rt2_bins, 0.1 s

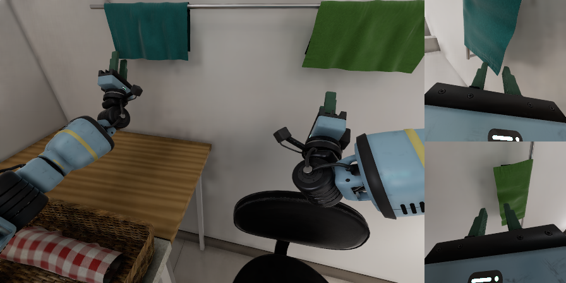R 628 -182 1208, 90 -23 37, -36 10 93, 36. L 772 432 1258, 73 16 67, 68 -4 -73, 32. Base. Head 10 35. Camera 168 15 1393, 81 14 -57, 17 -99 0

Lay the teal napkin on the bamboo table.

0 128 128 128 128 128 128 171 131 129 130 128 128 128 181 128 128 128 128 128
